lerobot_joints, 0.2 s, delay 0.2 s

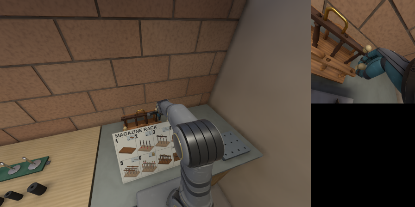R joints -24 8 -29 114 -8 24 17, 514 -32 194, -1 0 -100, 97 -25 -1, 13, tips 13 25 104, 20 51 105, 6 52 105. Torso joints 574. Base. Camera 23 135 719, 76 -22 -61, -28 -96 0
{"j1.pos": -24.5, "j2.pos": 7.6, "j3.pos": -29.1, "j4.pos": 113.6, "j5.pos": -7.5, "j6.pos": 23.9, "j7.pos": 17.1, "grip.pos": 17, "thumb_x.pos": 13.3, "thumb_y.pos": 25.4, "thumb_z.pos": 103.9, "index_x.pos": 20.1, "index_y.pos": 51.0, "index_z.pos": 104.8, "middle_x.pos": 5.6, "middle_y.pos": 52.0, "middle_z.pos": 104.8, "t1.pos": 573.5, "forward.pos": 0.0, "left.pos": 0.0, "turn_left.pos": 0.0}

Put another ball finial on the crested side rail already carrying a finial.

{"j1.pos": -24.2, "j2.pos": 8.8, "j3.pos": -28.9, "j4.pos": 114.7, "j5.pos": -6.9, "j6.pos": 21.5, "j7.pos": 17.0, "grip.pos": 0, "thumb_x.pos": 13.8, "thumb_y.pos": 33.0, "thumb_z.pos": 101.8, "index_x.pos": 19.3, "index_y.pos": 47.1, "index_z.pos": 103.7, "middle_x.pos": 5.4, "middle_y.pos": 47.4, "middle_z.pos": 102.9, "t1.pos": 573.5, "forward.pos": 0.0, "left.pos": 0.0, "turn_left.pos": 0.0}
